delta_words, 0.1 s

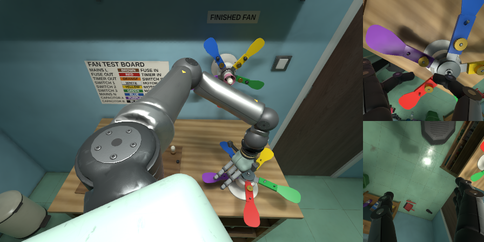R 537 332 -121, 0 100 0, -44 0 90, 126, tips 0 -75 145, 23 74 147, 0 74 147, -23 74 147. L 241 641 356, -4 100 -2, 90 5 44, 34, tips 0 27 128, 23 -103 128, 0 -25 131, -23 -100 132. Base. Head 64 42. Camera 785, 0 67 74, 100 0 0

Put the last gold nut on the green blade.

R left 1 up 1 away 2 tipaway 0 L left 45 down 2 away 49 ccw 9 open 1t500500500i500500501m500499500r500498498 B500500500
